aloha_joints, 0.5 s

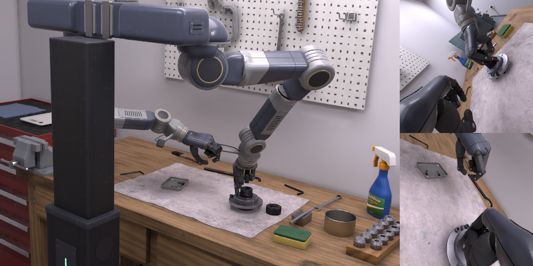R joints 34 87 -146 98 -6 -21 107, 428 -121 62, 0 0 -100, 77 64 0, 0, tips 21 44 80, 18 43 122, 6 43 74, -10 40 66, -22 39 60. L joints 57 34 -90 81 90 -38 -87, 501 39 102, 40 -32 -86, -15 90 -40, 9, tips 18 -30 106, 18 -64 108, 6 -44 74, -10 -40 66, -21 -39 60. Torso joints 789. Base. Camera -932 -957 677, 78 57 -26, 60 -80 4
[0.990, 0.596, -1.566, 1.414, 1.576, -0.670, -1.519, 0.09, 0.018, -0.030, 0.106, 0.018, -0.064, 0.108, 0.006, -0.044, 0.074, -0.010, -0.040, 0.066, -0.021, -0.039, 0.060, 0.592, 1.510, -2.544, 1.719, -0.107, -0.366, 1.871, 0.00, 0.021, 0.044, 0.080, 0.018, 0.043, 0.122, 0.006, 0.043, 0.074, -0.010, 0.040, 0.066, -0.022, 0.039, 0.060, 0.789, 0.000, 0.000, 0.000]

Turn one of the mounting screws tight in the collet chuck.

[0.993, 0.595, -1.568, 1.417, 1.573, -0.669, -1.516, 0.09, 0.018, -0.031, 0.106, 0.018, -0.064, 0.107, 0.006, -0.043, 0.074, -0.010, -0.040, 0.065, -0.021, -0.039, 0.060, 0.642, 1.539, -2.505, 1.647, -0.203, -0.028, 1.659, 0.00, 0.021, 0.044, 0.080, 0.016, 0.056, 0.127, 0.006, 0.043, 0.074, -0.010, 0.040, 0.066, -0.022, 0.039, 0.060, 0.789, 0.000, 0.000, 0.000]
